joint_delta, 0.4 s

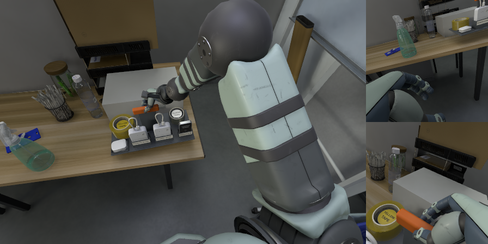R joints 138 -5 -7 102 -27 10 29, 596 -101 972, 8 54 -84, 99 -16 0, 11, tips 11 26 104, 17 50 105, 6 50 106, -11 49 102. L joints 70 120 71 118 15 -27 -79, 268 401 837, 0 -57 -82, -100 2 -1, 35, tips 13 -16 104, 20 -63 105, 5 -63 105, -8 -34 55. Torso joints 702. Base. Head -26 50. Camera 124 -32 1430, 58 -28 -77, -44 -90 0

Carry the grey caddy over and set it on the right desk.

R431535503495496557503489t510546465i500474486m498484491r501491496 L500501498499499498499499t500500500i500499500m500500500r500500500 B500500500
